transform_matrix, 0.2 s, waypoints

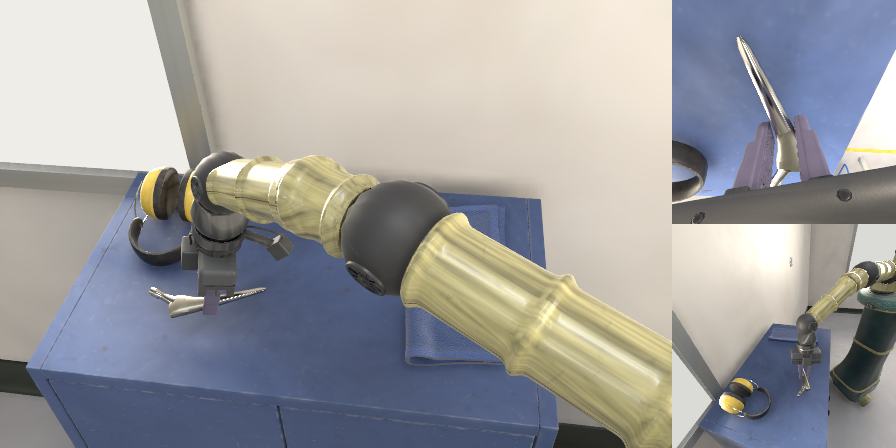R 759 178 67, 16 20 -97, -89 45 -5, 20. Camera 110 374 811, 61 -39 -69, -58 -81 -5
matrix: -0.428 -0.890 0.155 0.759 -0.869 0.453 0.201 0.178 -0.249 -0.049 -0.967 0.067; gripper: 0.020

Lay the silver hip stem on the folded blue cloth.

matrix: -0.369 -0.918 0.148 0.752 -0.893 0.394 0.216 0.163 -0.257 -0.052 -0.965 0.068; gripper: 0.014
